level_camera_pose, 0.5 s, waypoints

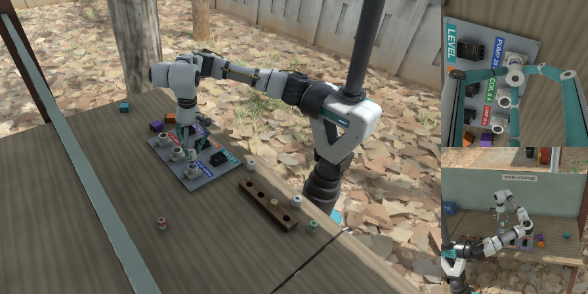R -98 653 721, 0 100 0, -93 0 -36, 29, tips 0 -19 199, 19 11 199, -18 11 199. Base. Camera 775, 0 65 76, 100 -1 0
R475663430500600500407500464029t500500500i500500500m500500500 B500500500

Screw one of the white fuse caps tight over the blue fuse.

R476668430500600500406500465015t500512497i481489492m520490492 B500499500
